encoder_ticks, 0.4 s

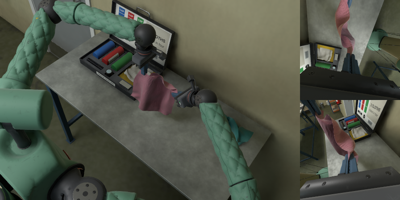R joints 85 64 -76 121 115 -51 -29, 687 -163 309, 16 78 -61, 98 -19 1, 2. L joints 107 30 -85 111 108 -97 -7, 643 -11 389, 1 0 -100, -100 0 -1, 2. Torso joints 672. Base. Camera -34 -569 1317, 49 37 -79, 64 -77 3
3011,2775,1179,3419,3353,1472,1713,2,3266,2386,1085,3312,3278,945,1973,2,672,0,0,2048

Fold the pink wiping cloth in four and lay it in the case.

3079,2795,1170,3458,3336,1305,1749,4,3253,2403,1084,3379,3273,977,2019,3,672,0,0,2048
